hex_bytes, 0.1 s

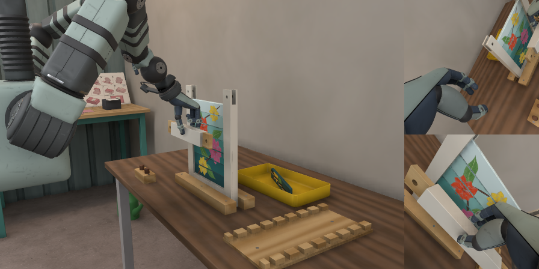R -48 199 993, 1 100 0, 87 -1 49, 18, tips 13 26 106, 19 57 108, 3 57 109, -8 34 55. L -205 37 1238, -1 100 0, -99 -1 -17, 30, tips 13 -18 104, 20 -61 105, 5 -61 105, -8 -34 55. Base. Camera 422, -1 21 98, 100 3 0

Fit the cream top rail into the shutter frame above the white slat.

8198336D0800800800F34800800800800800800800800800800800800800800800800800800A00800800800800800800800800800800800800800800800
